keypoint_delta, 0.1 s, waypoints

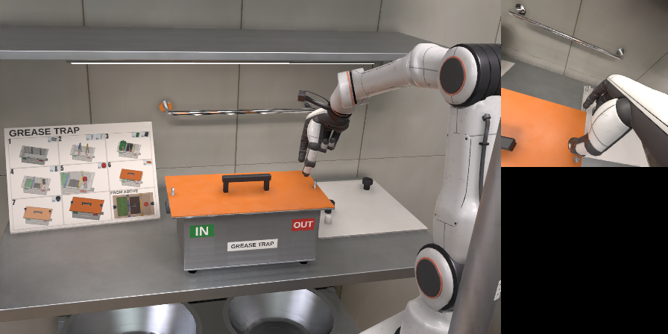R 180 533 1348, -23 97 -2, -3 1 100, 55, tips 22 11 177, 22 112 178, 9 62 106, -14 57 94, -30 55 84. Base. Camera 761, 2 38 92, 100 -5 0

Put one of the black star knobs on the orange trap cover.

R524513521508503517516500498t500509500i500493500m499500501r500500499l500500500 B500500500
